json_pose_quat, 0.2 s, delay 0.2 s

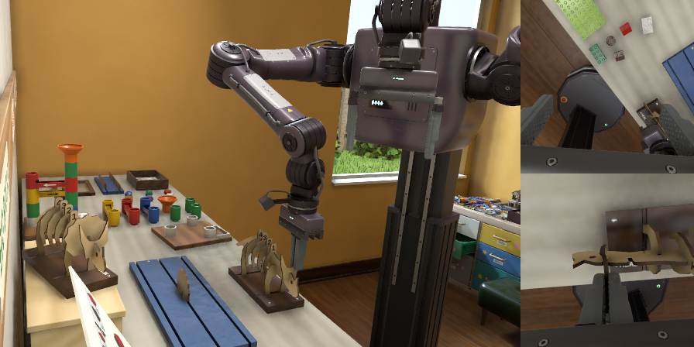R 348 -74 110, 0 0 -100, -32 -95 1, 3. L 442 159 413, 0 0 -100, 50 -87 0, 110. Camera 1110 506 512, -71 -67 -21, -69 72 7
{"right": {"position": [0.348, -0.074, 0.110], "rotation": [0.003, 0.986, -0.164, -0.002], "gripper": 0.003}, "left": {"position": [0.442, 0.159, 0.413], "rotation": [0.002, -0.966, -0.257, 0.002], "gripper": 0.110}}

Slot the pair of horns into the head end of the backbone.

{"right": {"position": [0.347, -0.075, 0.102], "gripper": 0.000}}
